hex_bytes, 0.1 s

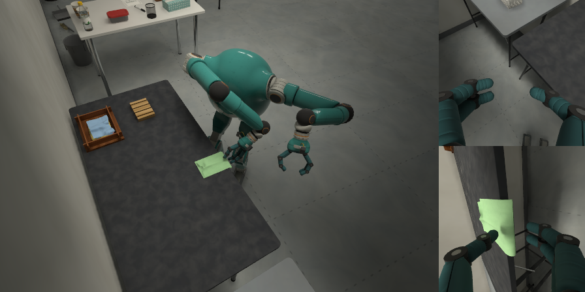R 96 1134 830, -71 59 -40, 53 81 26, 47, tips 0 -31 145, 12 32 146, -12 32 146. L 349 948 630, -11 82 -57, -98 0 19, 56, tips 0 37 134, 12 -36 136, -12 -36 136. Base. Camera 1136, 3 78 62, 100 -4 0

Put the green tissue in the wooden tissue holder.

7F87C585C800800800B058008467F18007BE7F48007CD7F18008008008008008008F1800800800800800800800800800800800800
